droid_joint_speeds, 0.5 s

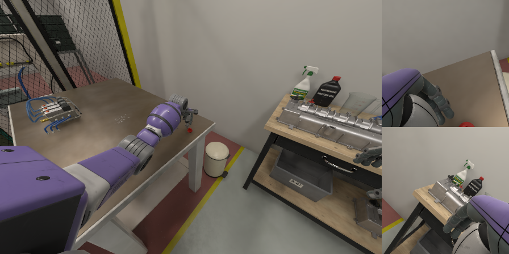R joints 36 57 -8 134 46 -90 39, 431 -270 1147, 20 0 -98, 98 0 20, 71, tips 15 4 124, 21 90 125, 4 90 126, -12 90 121. L joints 58 22 -16 57 19 -65 13, 643 317 959, 0 0 -100, -98 -19 0, 19, tips 15 -30 124, 23 -64 125, 6 -64 125, -10 -40 66. Torso joints 526. Base. Head 26 39. Camera 97 37 1434, 70 34 -63, 43 -90 0

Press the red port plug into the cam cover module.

[0.00, 0.00, 0.00, 0.00, 0.00, 0.00, 0.00, 0.26, 0.000, 0.000, 0.000, 0.000, 0.000, 0.000, 0.000, 0.000, 0.000, 0.000, 0.000, 0.000, -0.03, -0.06, -0.02, -0.13, -0.04, 0.15, 0.02, 0.86, 0.001, -0.005, -0.001, 0.002, 0.004, 0.000, 0.000, 0.003, -0.001, 0.000, 0.000, 0.002, 0.000, 0.000, 0.000, 0.000, 0.00, 0.00]
